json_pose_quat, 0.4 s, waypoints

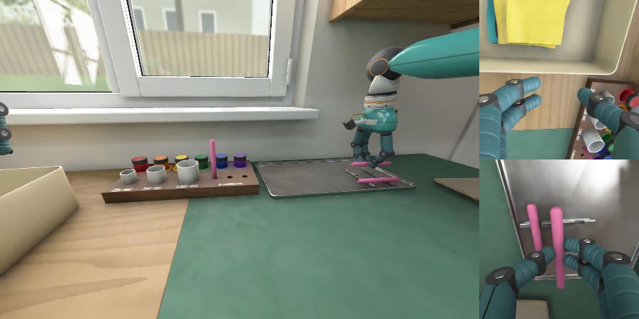R 529 -461 62, -1 -16 -99, 100 -9 1, 7, tips 0 -13 146, 12 12 147, -12 11 147. L 446 264 163, 18 -1 -98, 98 0 18, 42, tips 0 30 145, 12 -29 147, -12 -29 147. Base. Head -12 22. Camera 199 -19 233, 91 -19 -37, -21 -98 0
{"right": {"position": [0.529, -0.461, 0.062], "rotation": [0.055, 0.736, 0.672, -0.056], "gripper": 0.007, "thumb": [0.000, -0.013, 0.146], "index": [0.012, 0.012, 0.147], "middle": [-0.012, 0.011, 0.147]}, "left": {"position": [0.446, 0.264, 0.163], "rotation": [0.065, 0.705, 0.703, 0.060], "gripper": 0.042, "thumb": [0.000, 0.030, 0.145], "index": [0.012, -0.029, 0.147], "middle": [-0.012, -0.029, 0.147]}, "base": [0.000, 0.000, 0.000], "head": [-0.209, 0.383]}

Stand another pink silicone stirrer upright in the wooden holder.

{"right": {"position": [0.531, -0.434, 0.079], "rotation": [0.021, 0.766, 0.643, -0.001], "gripper": 0.000, "thumb": [0.000, -0.005, 0.143], "index": [0.012, 0.006, 0.144], "middle": [-0.012, 0.005, 0.145]}, "left": {"index": [0.012, -0.030, 0.147]}, "head": [-0.209, 0.385]}
